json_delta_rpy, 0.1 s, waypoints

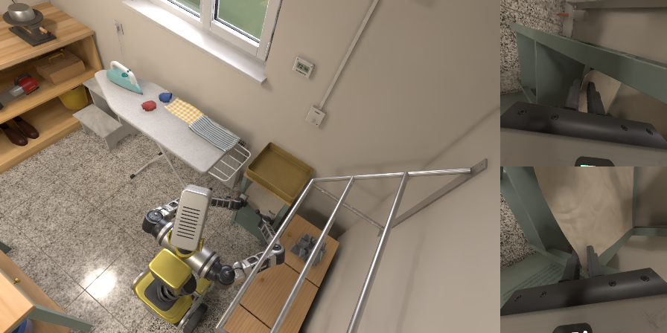R 640 -221 544, 73 0 -68, 68 0 73, 14. L 641 -8 544, 73 0 -69, 69 0 73, 14. Base. Camera -263 -289 2195, 56 20 -80, 54 -82 18

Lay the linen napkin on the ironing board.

{"right": {"position": {"x": -1.9, "y": 0.0, "z": 3.1}, "rotation": {"roll": -0.3, "pitch": 0.9, "yaw": -0.4}, "grip": 0.08}, "left": {"position": {"x": -2.0, "y": 0.0, "z": 2.0}, "rotation": {"roll": 0.2, "pitch": 0.3, "yaw": 0.0}, "grip": 0.07}, "base": {"forward": -0.8, "left": 0.0, "turn_left": 0.0}}
